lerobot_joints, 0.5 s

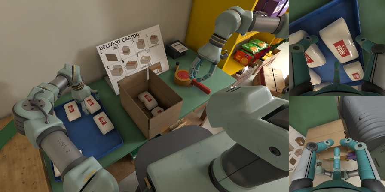R joints 138 57 -124 113 -70 87 53, 389 -223 258, -9 42 -91, -82 49 30, 20, tips 0 -18 146, 16 9 147, -15 9 147. L joints 99 30 -119 64 -95 84 -68, 620 273 37, 0 -1 -100, 31 -95 1, 106, tips 0 62 146, 52 -30 146, -52 -30 146. Torso joints 273. Base. Camera 24 168 733, 58 -23 -78, -39 -92 -2
{"right_j1.pos": 138.1, "right_j2.pos": 57.0, "right_j3.pos": -124.3, "right_j4.pos": 113.4, "right_j5.pos": -69.6, "right_j6.pos": 87.3, "right_j7.pos": 53.3, "right_grip.pos": 14, "right_thumb_x.pos": 0.0, "right_thumb_y.pos": -17.9, "right_thumb_z.pos": 146.3, "right_index_x.pos": 15.5, "right_index_y.pos": 8.8, "right_index_z.pos": 146.8, "right_middle_x.pos": -15.2, "right_middle_y.pos": 8.8, "right_middle_z.pos": 146.6, "left_j1.pos": 98.7, "left_j2.pos": 30.4, "left_j3.pos": -119.0, "left_j4.pos": 63.7, "left_j5.pos": -95.5, "left_j6.pos": 84.2, "left_j7.pos": -68.1, "left_grip.pos": 74, "left_thumb_x.pos": 0.0, "left_thumb_y.pos": 61.6, "left_thumb_z.pos": 146.4, "left_index_x.pos": 52.4, "left_index_y.pos": -30.4, "left_index_z.pos": 146.3, "left_middle_x.pos": -52.4, "left_middle_y.pos": -30.3, "left_middle_z.pos": 146.4, "t1.pos": 273.3, "forward.pos": 0.0, "left.pos": 0.0, "turn_left.pos": 0.0}

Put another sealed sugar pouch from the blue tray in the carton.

{"right_j1.pos": 137.7, "right_j2.pos": 56.6, "right_j3.pos": -124.3, "right_j4.pos": 112.8, "right_j5.pos": -69.5, "right_j6.pos": 87.3, "right_j7.pos": 52.9, "right_grip.pos": 14, "right_thumb_x.pos": 0.0, "right_thumb_y.pos": -18.1, "right_thumb_z.pos": 146.4, "right_index_x.pos": 15.2, "right_index_y.pos": 8.5, "right_index_z.pos": 146.7, "right_middle_x.pos": -15.4, "right_middle_y.pos": 9.0, "right_middle_z.pos": 146.8, "left_j1.pos": 97.1, "left_j2.pos": 29.9, "left_j3.pos": -119.3, "left_j4.pos": 62.3, "left_j5.pos": -95.6, "left_j6.pos": 83.5, "left_j7.pos": -68.4, "left_grip.pos": 74, "left_thumb_x.pos": 0.0, "left_thumb_y.pos": 60.7, "left_thumb_z.pos": 146.8, "left_index_x.pos": 52.8, "left_index_y.pos": -30.5, "left_index_z.pos": 146.3, "left_middle_x.pos": -52.9, "left_middle_y.pos": -30.9, "left_middle_z.pos": 146.3, "t1.pos": 273.0, "forward.pos": -0.1, "left.pos": -0.1, "turn_left.pos": 0.0}
